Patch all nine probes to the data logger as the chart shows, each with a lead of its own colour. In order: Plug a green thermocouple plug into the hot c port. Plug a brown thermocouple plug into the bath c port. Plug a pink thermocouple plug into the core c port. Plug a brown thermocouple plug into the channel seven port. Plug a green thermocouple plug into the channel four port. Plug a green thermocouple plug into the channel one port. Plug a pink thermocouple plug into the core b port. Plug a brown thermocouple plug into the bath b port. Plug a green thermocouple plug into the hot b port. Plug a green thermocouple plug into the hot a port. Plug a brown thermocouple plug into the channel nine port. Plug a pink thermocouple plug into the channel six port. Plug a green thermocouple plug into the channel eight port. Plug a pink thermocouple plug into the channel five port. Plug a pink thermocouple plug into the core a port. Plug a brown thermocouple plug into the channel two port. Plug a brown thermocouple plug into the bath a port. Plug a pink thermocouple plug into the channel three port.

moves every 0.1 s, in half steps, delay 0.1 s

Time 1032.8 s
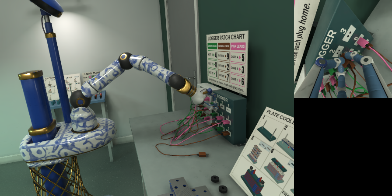C515 R577589510578562512439579490010t500497641i517504646m483504646e466523548

R514498504
R516500502
R520502504t500509495
R522502503
R522502503
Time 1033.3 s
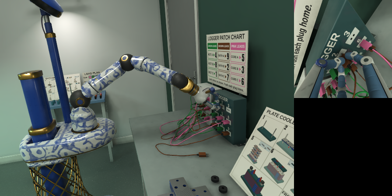C515 R580588511578562511439579490009t500498641i517505647m483505646e467525547

R524504503t500507495i469488480m531488480
R520504504t500507496i470488481m530488481
Rt500507496i471487482m529488482
hold
Rt500506496i471487482
hold
Ri472488483m528488483
Rt500504497i478490488m522491488
R512504504t500501499i492496497m508497497
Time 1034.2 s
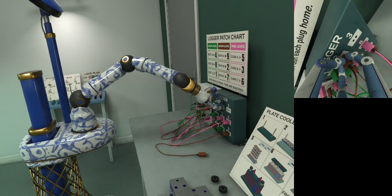C515 R582588511578562511439578490009t500499640i517506647m483506647e468527547

R508504502t500499500i500499500m500500501
R504504502t500498500i501500500m499500500
R498504500t500497501i501501500m499501500
R494504500t500496501i501502499m499502499
R492502498t500490503i503504500m496504500
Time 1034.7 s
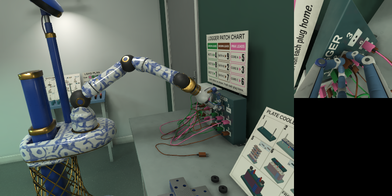C515 R582589511578562511439579490014t500496640i520506647m480507647e468526547

R490500498t500478505i508509499m492508499
R488498498t500476506i507508500m494507500
R480486496t500485504i503504500m497504500e490486508
R470476493i499501500m501501500
R456478481500504502500
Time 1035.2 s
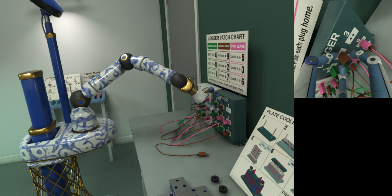C515 R578587510578561511439579490042t500473646i526514647m474514647e466524548

R443488465500508502500
R439510451500512502500
R437534440500516502500e490486498
R436552436500516502500e500500496
R441562439500516504500e508508494
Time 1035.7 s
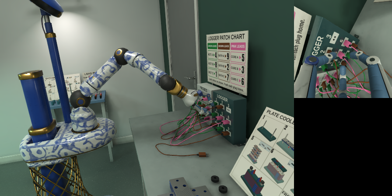C515 R561591497578562502438578497040t500472647i525514647m476514646e461516548

R443566441500516504500e512514492
R443566441500516502500e516518490
R441566441500516502500e518524490
R441564441500516502500e522528487
R443564443500516502500e524532485
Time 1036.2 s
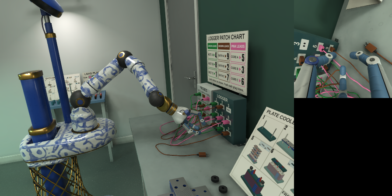C515 R547607483577563492437577506040t500472647i525514647m476514646e464520545

R449560447500516502500e524532483
R459546459500512502500e518526486
R471530473500508502500e512518490
R486514486e506510494
R496506494e504508498
